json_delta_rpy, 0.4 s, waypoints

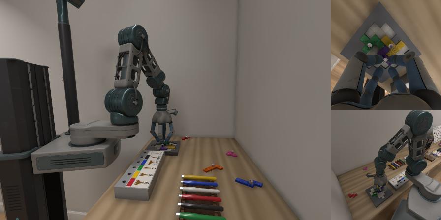R 392 141 65, 0 0 -100, -30 -95 0, 25, tips 0 -22 157, 22 0 157, 0 22 157, -22 0 157. Base. Camera 291 -712 340, 14 98 -13, 99 -14 -3

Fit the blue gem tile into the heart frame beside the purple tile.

{"arm": {"position": {"x": 37.5, "y": -55.6, "z": 20.2}, "rotation": {"roll": 0.0, "pitch": -0.1, "yaw": 7.6}, "thumb": {"thumb_x": 0.0, "thumb_y": -0.1, "thumb_z": 0.0}, "index": {"index_x": -0.3, "index_y": 0.0, "index_z": 0.0}, "middle": {"middle_x": 0.0, "middle_y": -0.2, "middle_z": 0.1}, "ring": {"ring_x": -0.4, "ring_y": 0.0, "ring_z": -0.1}}, "base": {"forward": 0.1, "left": 0.0, "turn_left": 0.0}}
